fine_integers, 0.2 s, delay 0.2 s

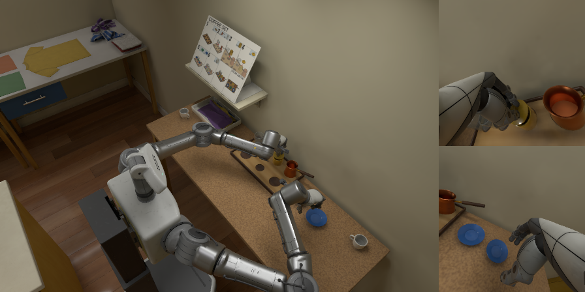R 626 -333 162, 5 -1 -100, 97 -26 5, 69, tips 12 8 134, 26 93 136, 7 93 135, -11 43 71. L 802 9 90, 4 2 -100, -94 -34 -4, 5, tips 16 -37 134, 26 -58 135, 6 -60 135, -11 -47 60. Base. Camera -116 -690 1360, 40 54 -74, 79 -61 -1
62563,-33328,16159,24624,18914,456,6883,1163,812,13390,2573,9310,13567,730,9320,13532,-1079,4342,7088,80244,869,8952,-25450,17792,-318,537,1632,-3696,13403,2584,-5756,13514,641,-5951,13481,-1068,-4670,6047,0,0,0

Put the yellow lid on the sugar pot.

62558,-33337,16160,24616,18908,449,6911,1188,777,13392,2572,9258,13567,728,9334,13535,-1125,4403,7022,79962,723,8629,-25117,17566,-435,0,1345,-4370,13192,2461,-5302,13340,640,-5756,13386,-1067,-4677,6049,9,-17,0
